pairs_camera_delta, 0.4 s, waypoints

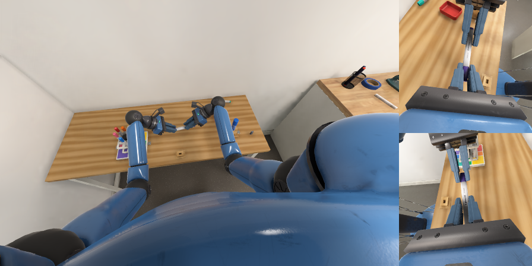R -74 -42 785, -76 50 41, -27 -83 49, 17. L -151 -23 775, 68 20 71, 27 83 -49, 15. Base. Camera 792, 0 -52 -86

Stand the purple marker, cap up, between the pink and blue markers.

R: position x=+1 y=-1 z=-1 rotation rx=-0.1 ry=-0.2 rz=-0.3 grip=+17 | L: position x=+0 y=+0 z=+0 rotation rx=+0.1 ry=+0.0 rz=-0.1 grip=-15
